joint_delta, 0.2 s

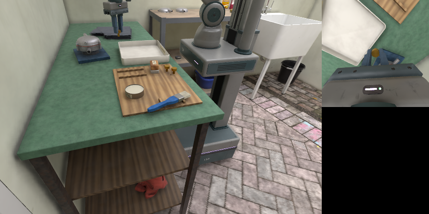R joints 17 23 18 106 -9 52 -125, 540 -17 974, 1 0 -100, 75 66 0, 22. Torso joints 495. Base. Camera 577 917 1195, -22 -77 -60, -97 25 3

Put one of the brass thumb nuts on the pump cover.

R542568526388469554320478
